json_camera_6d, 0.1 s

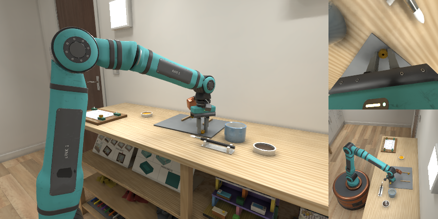R 187 101 913, 2 97 23, -96 9 -28, 25. Base. Camera 1180, -2 -97 -23
{"arm": {"position": [0.187, 0.101, 0.913], "rotation": [0.289, 0.216, -0.933, -0.957, 0.089, -0.276], "gripper": 0.025}, "base": [0.000, 0.000, 0.000]}

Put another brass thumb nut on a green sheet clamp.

{"arm": {"position": [0.187, 0.095, 0.912], "rotation": [0.289, 0.216, -0.933, -0.957, 0.089, -0.276], "gripper": 0.000}, "base": [0.000, 0.000, 0.000]}
